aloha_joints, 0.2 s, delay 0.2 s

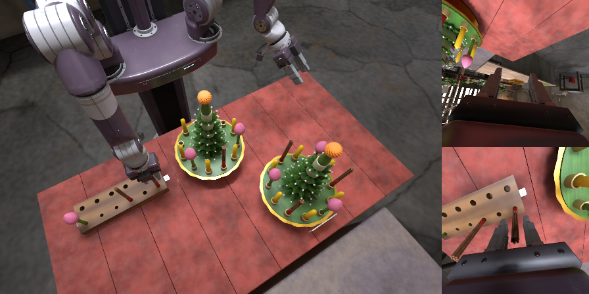R joints 5 34 26 105 1 14 4, 408 -221 917, 1 0 -100, 17 98 0, 34. L joints 32 3 32 132 0 -35 -1, 388 393 1070, 62 39 -68, -52 86 1, 56. Torso joints 788. Base. Camera 766 -149 1662, -40 23 -89, 50 86 0
[0.560, 0.056, 0.564, 2.304, -0.008, -0.604, -0.011, 0.59, 0.094, 0.590, 0.453, 1.841, 0.015, 0.248, 0.066, 0.36, 0.788, 0.000, 0.000, 0.000]

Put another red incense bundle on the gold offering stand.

[0.559, 0.057, 0.564, 2.303, -0.007, -0.604, -0.012, 0.59, 0.096, 0.588, 0.452, 1.841, 0.013, 0.253, 0.067, 0.00, 0.788, 0.000, 0.000, 0.000]
